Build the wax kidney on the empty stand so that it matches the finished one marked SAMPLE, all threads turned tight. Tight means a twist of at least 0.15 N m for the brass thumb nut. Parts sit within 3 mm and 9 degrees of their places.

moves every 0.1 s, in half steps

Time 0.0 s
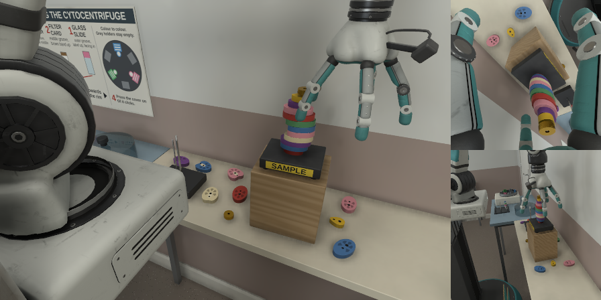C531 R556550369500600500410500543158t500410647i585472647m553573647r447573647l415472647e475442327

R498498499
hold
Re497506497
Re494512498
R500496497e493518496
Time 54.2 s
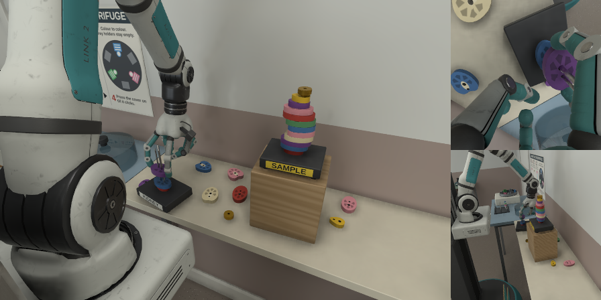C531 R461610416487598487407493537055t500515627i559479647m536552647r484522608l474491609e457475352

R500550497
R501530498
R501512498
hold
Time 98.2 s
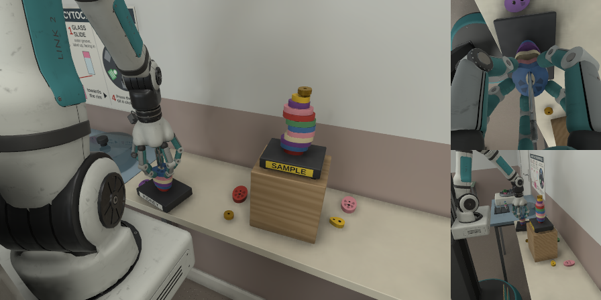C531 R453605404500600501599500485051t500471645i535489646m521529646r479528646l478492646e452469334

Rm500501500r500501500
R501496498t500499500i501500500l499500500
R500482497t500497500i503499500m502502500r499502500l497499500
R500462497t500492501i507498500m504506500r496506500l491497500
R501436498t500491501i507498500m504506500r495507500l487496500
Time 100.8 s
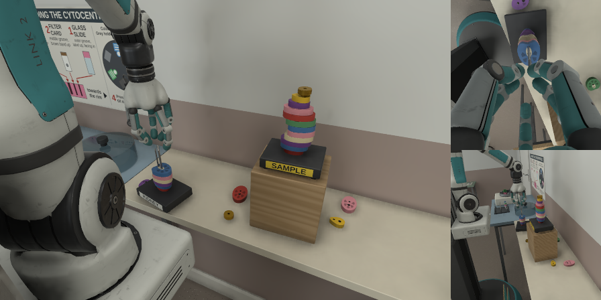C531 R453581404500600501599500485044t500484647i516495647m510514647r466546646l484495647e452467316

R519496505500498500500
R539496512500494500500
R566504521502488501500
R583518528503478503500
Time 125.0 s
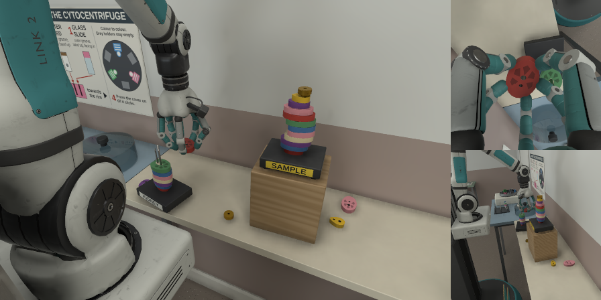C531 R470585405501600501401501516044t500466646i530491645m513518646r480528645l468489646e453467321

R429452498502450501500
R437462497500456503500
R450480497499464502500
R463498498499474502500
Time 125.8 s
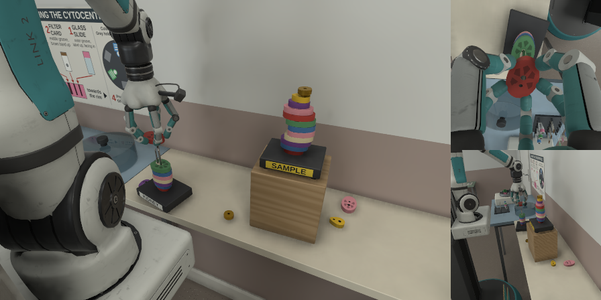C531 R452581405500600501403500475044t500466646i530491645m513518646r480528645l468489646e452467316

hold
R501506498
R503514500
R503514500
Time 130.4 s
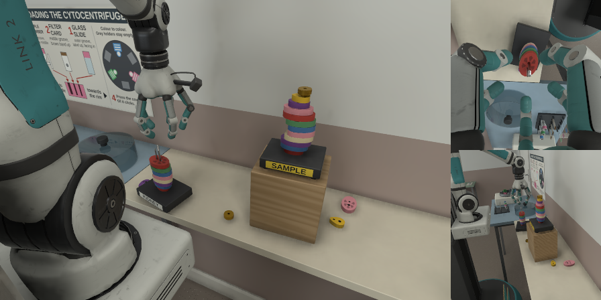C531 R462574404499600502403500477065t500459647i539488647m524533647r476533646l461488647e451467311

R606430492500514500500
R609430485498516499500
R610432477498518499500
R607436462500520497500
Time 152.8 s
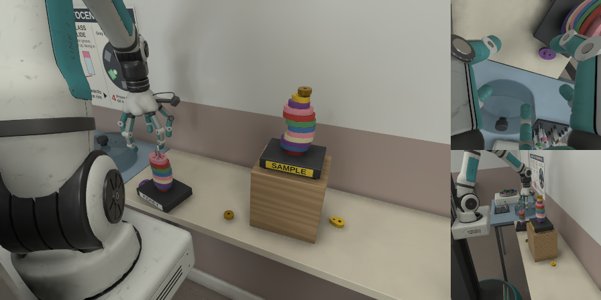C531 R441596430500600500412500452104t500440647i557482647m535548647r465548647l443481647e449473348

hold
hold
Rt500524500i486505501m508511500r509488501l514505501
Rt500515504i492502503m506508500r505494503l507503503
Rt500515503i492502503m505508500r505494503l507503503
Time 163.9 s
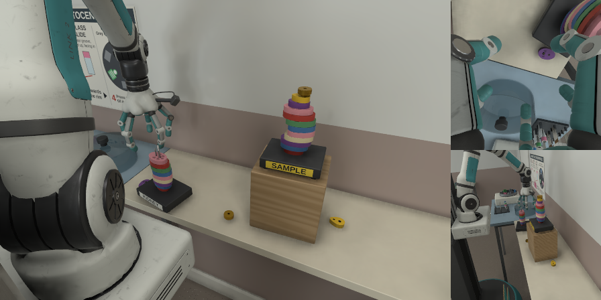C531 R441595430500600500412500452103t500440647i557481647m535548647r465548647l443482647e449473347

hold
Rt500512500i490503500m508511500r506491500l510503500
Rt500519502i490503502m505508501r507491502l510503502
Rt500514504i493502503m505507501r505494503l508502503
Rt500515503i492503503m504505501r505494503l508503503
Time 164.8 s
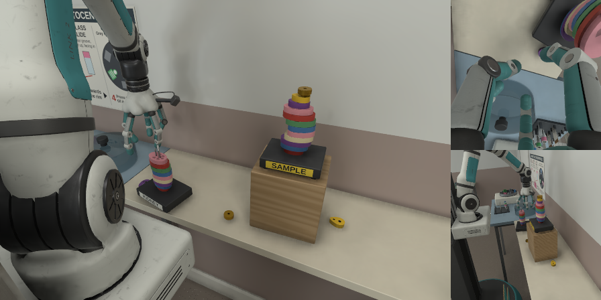C531 R441595430500600500412500452079t500476649i541487651m545562648r476534651l460487651e449473347

Ri487504499m504505500r508489499l513504499
Ri487504498m504505499r508489498l513504498
Rt500501500i487504497m504506498r508488496l513504497
Ri488504497r507491497l511504497
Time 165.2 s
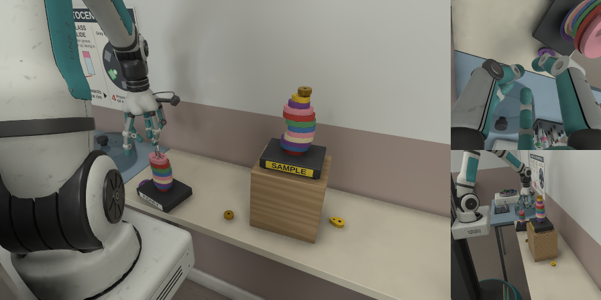C531 R441595430500600500412500452069t500483646i525492649m550569648r485521649l475492649e449473347

R501500498m502503499
R503512503
R505530507504500498500
R508556515505500497500
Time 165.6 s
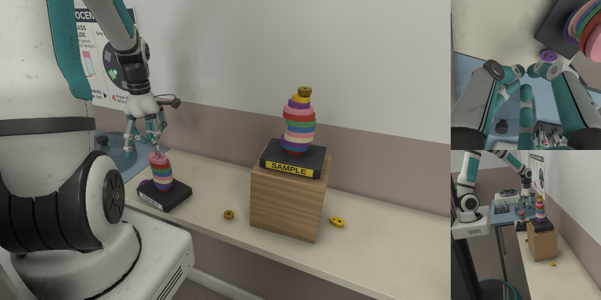C531 R441597431500600500412500452066t500484647i516495647m553573646r490514647l484495647e448474350

R510572519508500496500
R511572517508500496500
R508560512508500496500
R503544505
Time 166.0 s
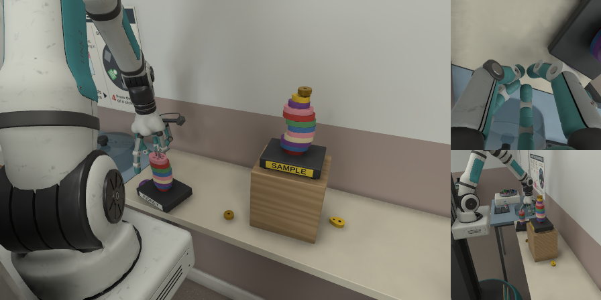C531 R443612435503600505412505452066t500484647i515495647m553573646r491513647l484495647e448479360

R500528500
hold
R503500497
R503498497
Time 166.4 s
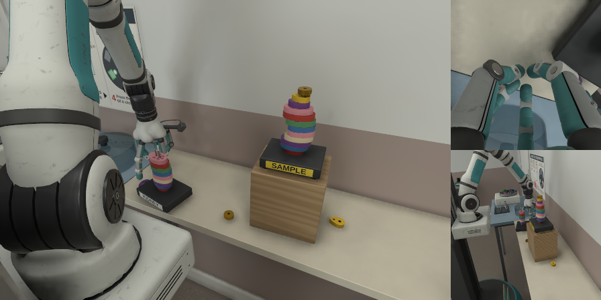C531 R443618436503600507413506452066t500484647i515495647m553573646r491513647l484495647e447480362

hold
R500496497t500489500i510497500m480472506r493508500l490497500
R500490497t500486500i514496500m465452500r491511500l487495500
R501482496t500484500i515495500m471461498r490513500l485495500
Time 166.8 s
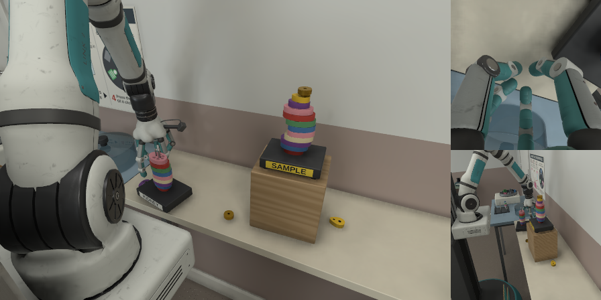C531 R443617435504600507413506452056t500475647i522493646m535549652r486519647l478493647e447480362

R501476496t500487500i514495500m487482495r492512500l486495500
R502472494t500488500i512496500m500500497r493510500l488496500
R502474494499498502500t500489500i512496500m505506499r493510500l488496500
R504478493t500489500i511496500m506508500r493510500l489496500
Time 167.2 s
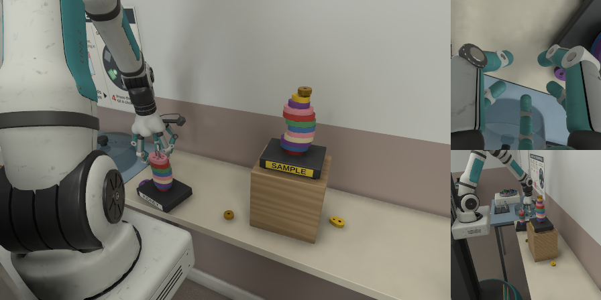C531 R444612435503600507413506451065t500459647i538488647m524533646r477532647l462488647e448478358

R501480493499498502500t500489500i511496500m507509500r493510500l489496500
R499480492497500500500t500489500i511496500m507509500r493510500l489497500
R498478493497500500500t500489500i511497500m507510500r493509500l489497500
R498478496499500502500t500491500i510497500m506508500r494508500l490497500
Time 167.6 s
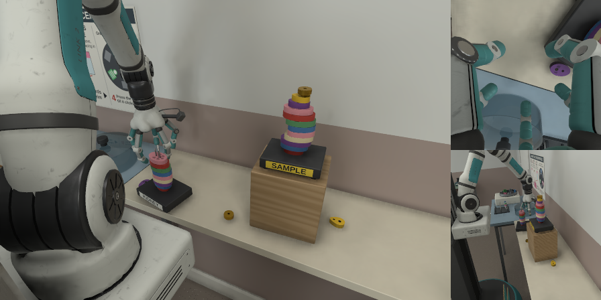C531 R443608434503600505413505451089t500447647i549484647m531542647r469542647l451484647e448476355

R497480495499500502500t500495500
R497480495497500500500
R497480495497500500500
R498482493499500502500
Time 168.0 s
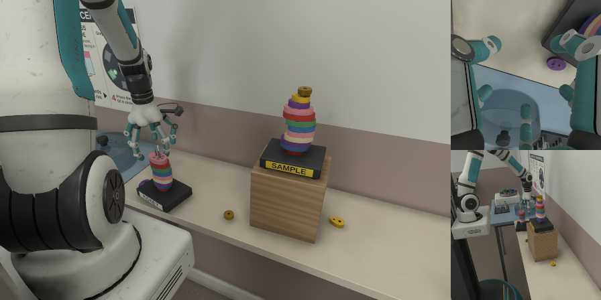C531 R443604433502600503413503451103t500440647i557481647m535548647r465548647l443482647e448475353

R498482493499500502500
R498482493
R497482495499500502500
R498484493497500503500
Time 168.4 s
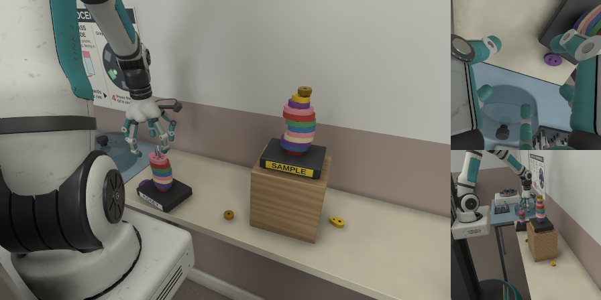C531 R442601432501600503413502451104t500440647i557481647m535548646r465549647l443481647e448474351

R500484494
R500486494
R498486493497502500500
R496484492
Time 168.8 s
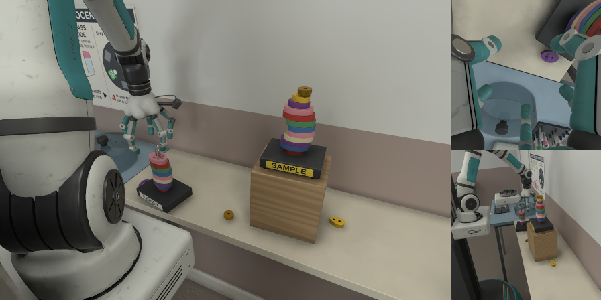C531 R441598431500600501413500451104t500440647i557481647m535548646r465549647l443481647e449474349

R496484492
R498486490
hold
hold
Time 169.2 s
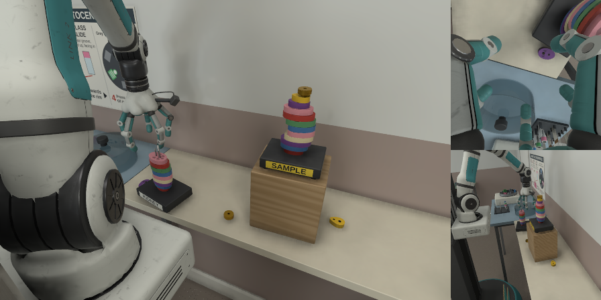C531 R441595430500600500412500452104t500440647i557481647m535548646r465549647l443481647e449473347

hold
hold
Rt500523500i486505500m507510500r509488500l514505500
Rt500514504i493502503m505507501r505494503l507502503
Rt500514504i492502503m504506501r505494503l508502503
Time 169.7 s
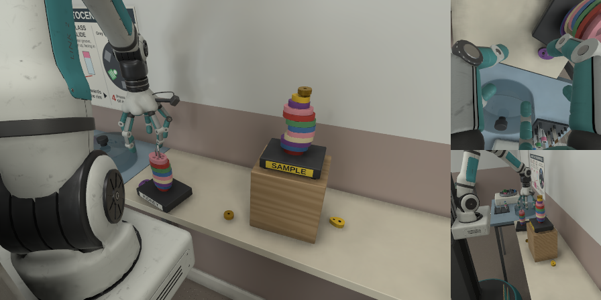C531 R441595430500600500412500452096t500452648i551483647m539553647r468543647l449484647e449473347

Rt500516501i492502503m503505501r505493503l508502503
Rt500521498i491503502m503505501r505492502l509503502
Rt500523496i490504501m503505501r506491501l510504501
Ri489504500m504505500r507490500l512504500
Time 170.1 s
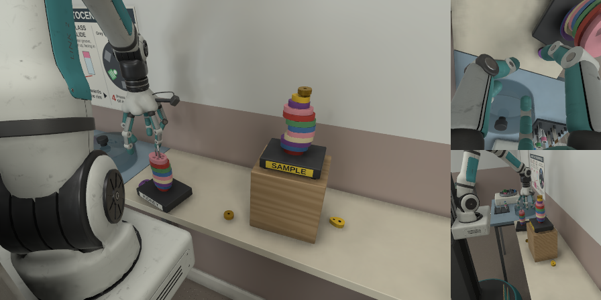C531 R441595430500600500412500452078t500476648i541486651m544561648r475535651l459487651e449473347

Ri488504499m504505500r508489499l513504499
Ri487504498m504505499r508489498l513504498
Ri487504498m504505500r508489498l513504498
Ri487504497m504505499r508489497l513504497
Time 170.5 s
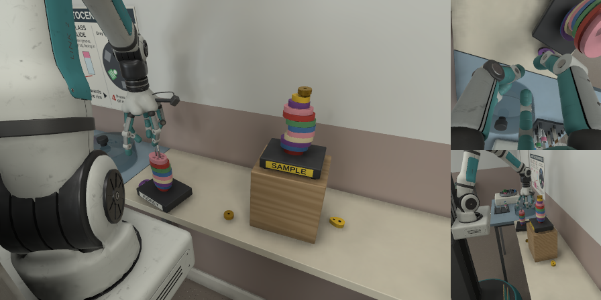C531 R441595430500600500412500452068t500484647i527491649m549567648r484522649l474491649e449473347

Ri489504497m504505499r507491497l511504497
R501500498m503504499
R503512503l503501499
R506530508503500500500
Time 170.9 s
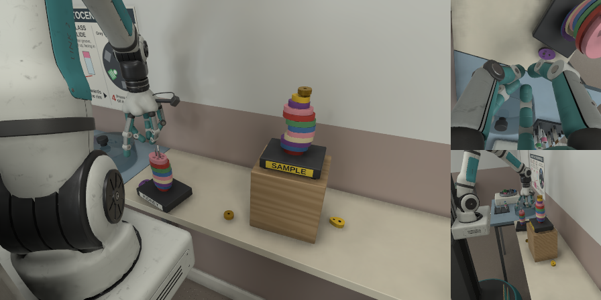C531 R441596430500600500412500452066t500484647i516495647m553573647r490514647l484495647e448473348

R508556515507500498500i499500500
R510572519509500495500
R511572517509500495500
R508560512508500496500
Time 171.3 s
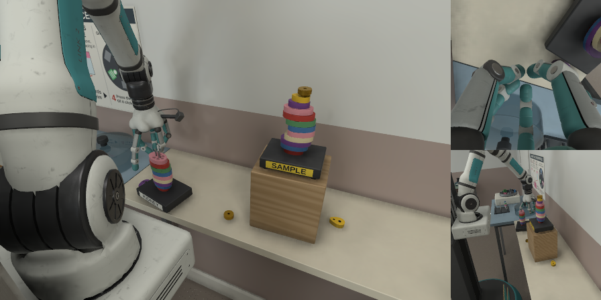C531 R443611435503600505413505452066t500484647i515495647m553573647r491513647l484495647e448478357

R506542505
R503526500
R501512498
hold
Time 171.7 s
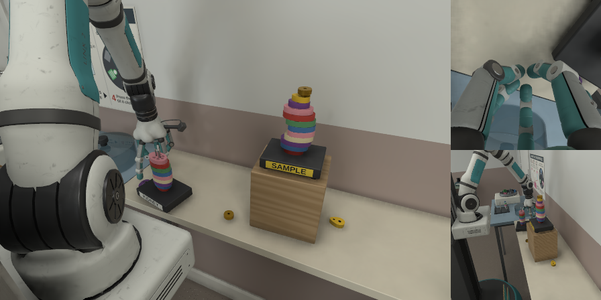C531 R443618436504600507413506452066t500484647i515495647m553573647r491513647l484495647e447480362

hold
R501490496t500489500i510497500m480472506r494509500l490497500
R501480496t500485500i514496500m465452500r492511500l487496500
R503474497t500484500i515495500m471461498r490513500l485495500
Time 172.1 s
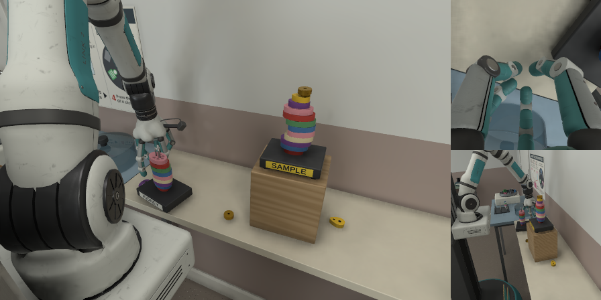C531 R443616435504600507413507452056t500475647i522493646m536549652r487519646l478493647e448479361

R502474494499500502500t500487500i514495500m486482494r491511500l487496500
R502476494499498502500t500489500i512496500m500500497r492510500l488496500
R501478493499498502500t500489500i512496500m505506499r493510500l488496500
R501478493497500500500t500489500i511496500m506509500r493510500l488496500
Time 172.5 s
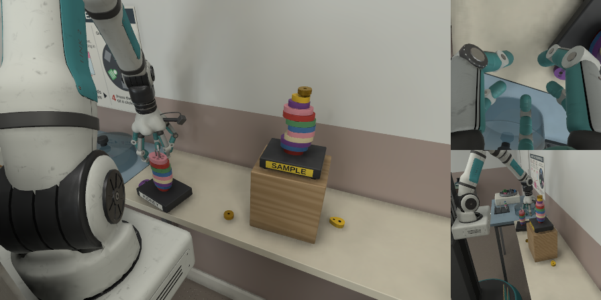C531 R444611435503600506413505451064t500459647i538488646m524533647r477532646l462488647e448478357

R501480493497500500500t500489500i511496500m507509500r493510500l489496500
R498480493t500489500i511496500m507509500r493510500l489496500
R498480493499500502500t500489500i511497500m507509500r493510500l489496500
R498478493t500491500i510497500m506508500r494508500l491497500
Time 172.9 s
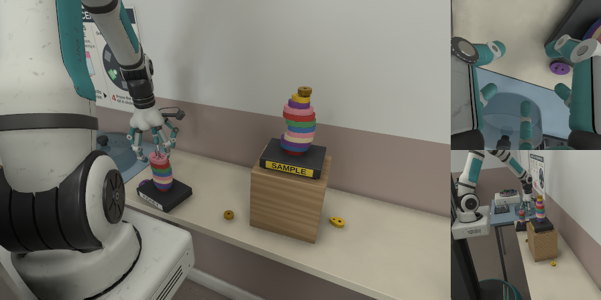C531 R443607434502600505413504451092t500445647i551483647m532543647r468544647l449483647e448476355

R497480495497500500500i506498500l494498500
R497480495496500502500
R497480495
R498482493
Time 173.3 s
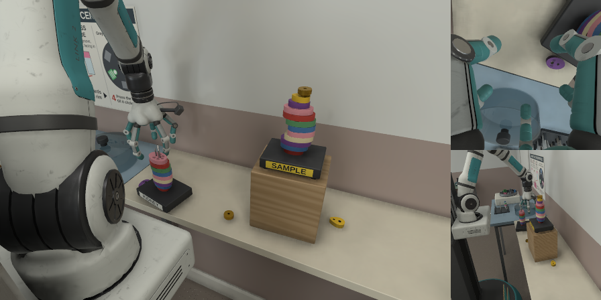C531 R442603433501600503413502451104t500440647i556482647m535548647r465548647l444481647e448475353

R498482493499500502500
R498482493
R500484494499500502500
R498486493497500500500
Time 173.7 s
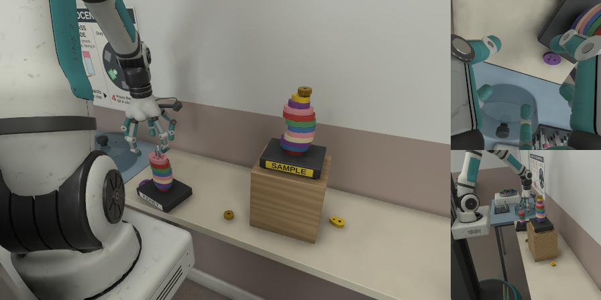C531 R442600432500600502413501451104t500440647i556481647m535548647r465548647l443481647e449474350

R498486493
R498484493
R498484493499502502500
R498484493
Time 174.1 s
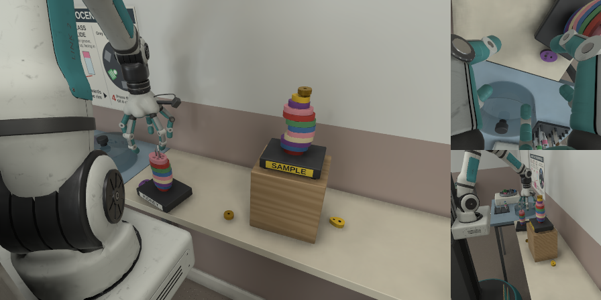C531 R441597431500600500413500451104t500440647i556481647m535548647r465548647l443481647e449473349

R498486493
R499492492
hold
hold
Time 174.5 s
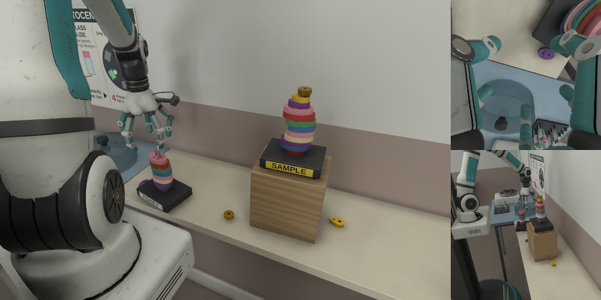C531 R441595430500600500412500452104t500440647i556481647m535548647r465548647l443481647e449473347

hold
Rt500524500i486505501m491488501r493510501l514505501
Rt500515504i493503503m495494503r495507501l507503503
Rt500515504i493503503m495494503r495507501l507503503
Rt500517501i492502503m495493503r496506501l508502503
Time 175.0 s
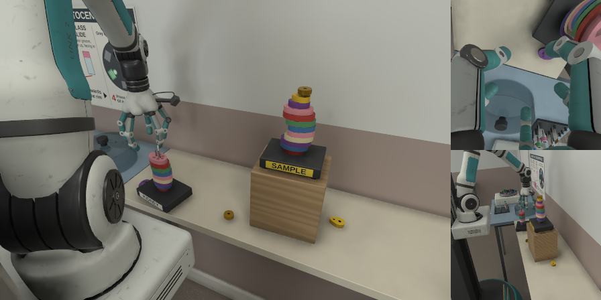C531 R441595430500600500412500452093t500457650i549484649m530542649r459556648l451484649e449473347

Rt500521498i491503502m494492502l509503502
Rt500522496i489503501m493491501r496506500l511503501
Ri488504500m492489500r496506500l513504500
Ri487504499m492489499r496506500l514504499
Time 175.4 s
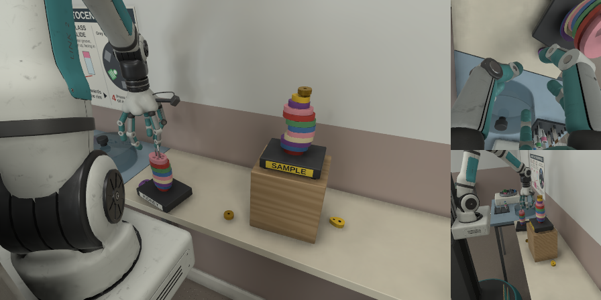C531 R441595430500600500412500452074t500482647i537488651m523532651r454563648l463488651e449473347

Ri487504498m492488498r496506499l514505498
Ri486504497m492488497r496506499l514505497
Ri486504497m492489497r496506499l513504497
Ri490503497m494492497r497504499l509503497
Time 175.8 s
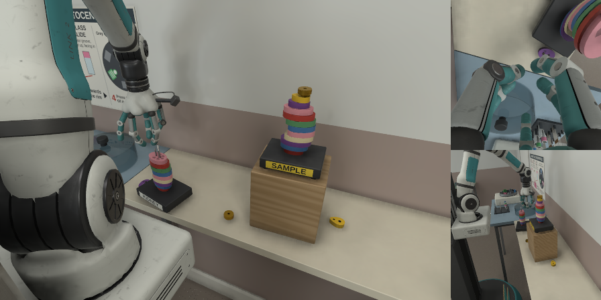C531 R441595430500600500412500452068t500484647i521493648m513518648r449571647l480493649e449473347

R500496497
R489492491500510500500i498501499
R480488483500522500500
R472488477498546499500
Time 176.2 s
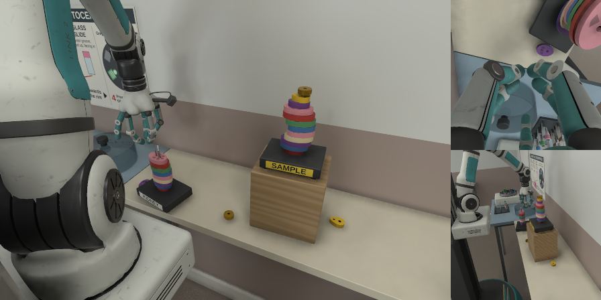C531 R439594429500600500410500456066t500484647i516495647m510513647r447573647l484495647e448472346

R469490471498568499500
R468494470500582497500
R467496467500590497500
R469502466497594497500
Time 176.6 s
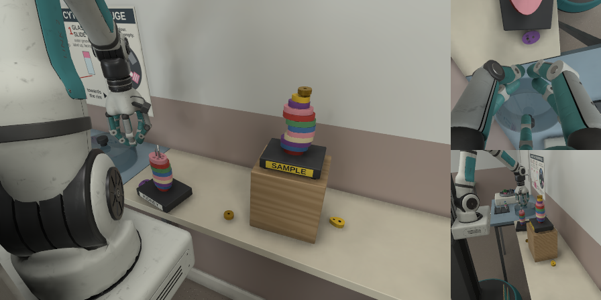C531 R431593422502600499401502515066t500484647i516495647m510513647r447573647l484495647e446471341

R471510463496594499500
R472520461497592500500
R475530458497590500500
R477538459497590500500
